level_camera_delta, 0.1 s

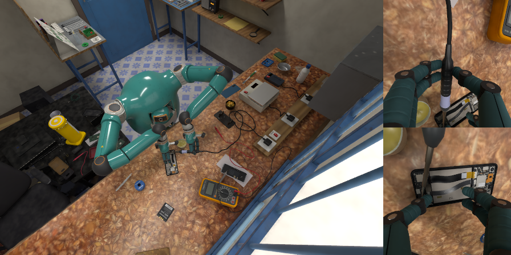R -182 1024 436, 5 98 -21, 20 -21 -96, 50, tips 0 -34 145, 12 33 147, -12 33 147. L -14 988 456, 19 91 -36, -21 -32 -92, 14, tips 0 16 145, 12 -15 146, -12 -15 146. Base. Camera 1054, -3 85 53, 100 4 0

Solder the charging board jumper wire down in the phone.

R500502500500500500502t500498501i500501500m500500500 L510489499500500500486t500476488i500520491m500520492 B500500500
